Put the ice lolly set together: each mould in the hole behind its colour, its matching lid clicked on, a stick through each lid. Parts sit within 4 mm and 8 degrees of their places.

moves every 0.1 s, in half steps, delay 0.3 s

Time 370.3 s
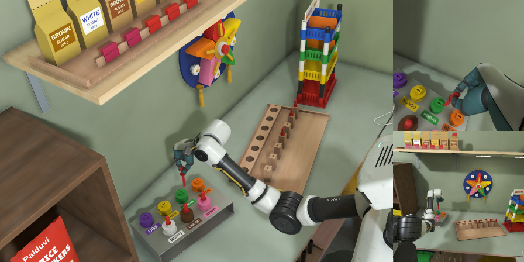C540 R456762509479597492429490570000t515536624i516554625m507545563r490542556l478541551e538761456

R419502436501510502500
R428504444503510501500
R442510453503508501500
R456514463501506502500
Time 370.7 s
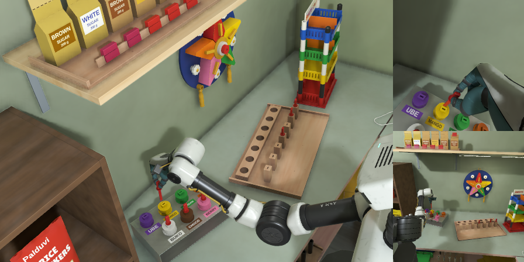C540 R437762495477597495435489575000t515536624i516554625m507545563r490542556l478541551e526753442

R477510479501504502500
R493502492
hold
hold
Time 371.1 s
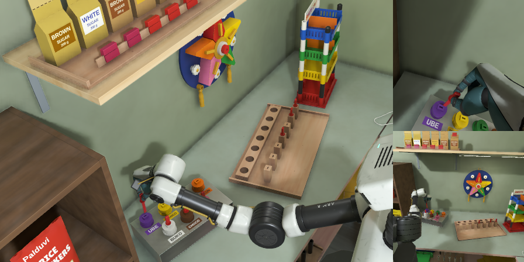C540 R425766487477597497439488578000t515536624i516554625m507545563r490542556l478541551e521746436

R501500497495500498500
R501506497492500495500
R502506499494500496500
R501508497
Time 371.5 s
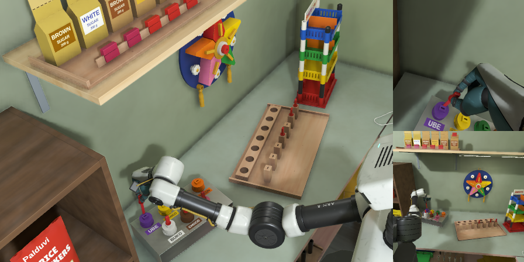C540 R424766487476597497439488579000t515536624i516554625m507545563r490542556l478541551e520745435

R501508497t503513496r500501499
R501510497
hold
hold
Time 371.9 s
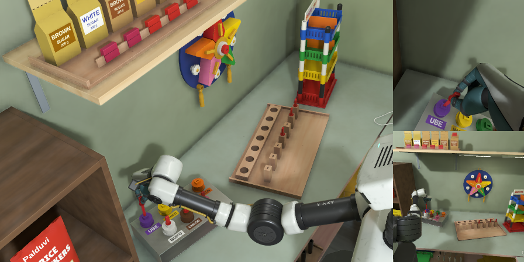C540 R424768487479597493439492579000t515536624i516554625m507545563r490542556l478541551e520744436

hold
R501524497500502500500
R501550497500504500500
R501556497500504500500
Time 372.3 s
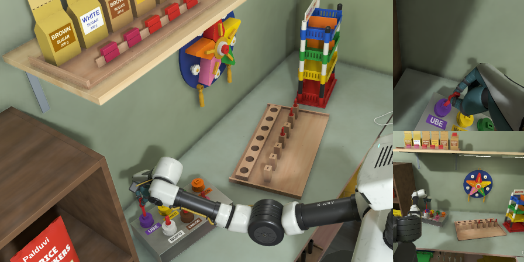C540 R424770487479597493439492579000t516536624i516554625m507545563r490543556l478541551e520744436

R501540497
R501526497
R501516497
hold
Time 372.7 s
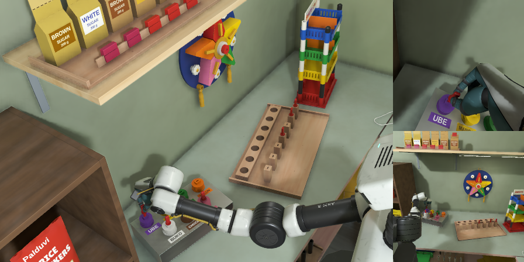C540 R424779487479597493441493580000t516536624i516554625m507545563r490543556l478541551e521747436

hold
hold
R501498497t501507498i501494498
R501500497t499500500i500499500
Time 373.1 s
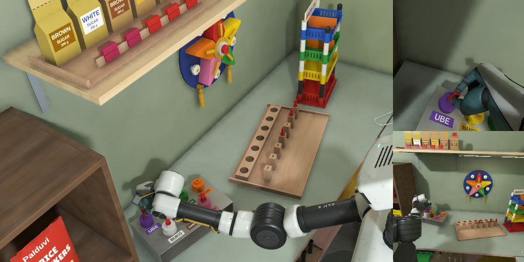C540 R424783487479597494441492580000t516536624i516554625m507545563r490543556l478541551e522748436

Rt500498500i500502500
R503490497t500496500i499504500
R503462497t501491500i499511499m500500502r500499502l500499501
R506438500t500491500i499511500m500500504r500497503l501498505
R534444524502496499500t500496500i499507500m500499504r500498506l500499504
